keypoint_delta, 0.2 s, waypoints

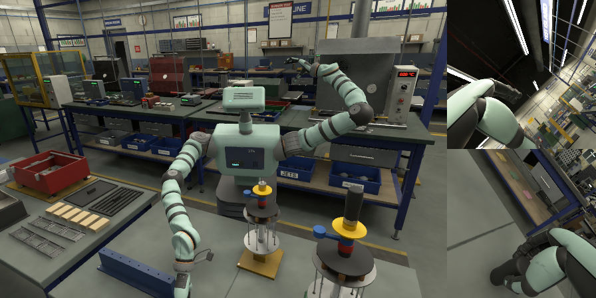R -151 754 533, 0 100 0, -19 0 -98, 25, tips 13 20 104, 20 57 105, 5 58 105. L 336 152 1342, -69 50 52, 38 87 -33, 81, tips 13 10 103, 18 -89 104, 3 -90 105. Base. Camera 812, -2 39 92, 100 4 0

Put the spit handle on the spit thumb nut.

R504469505498500484505500512t501514497i499494498m500494498 L500500501500500499500500499t500500500i500500500 B500500500
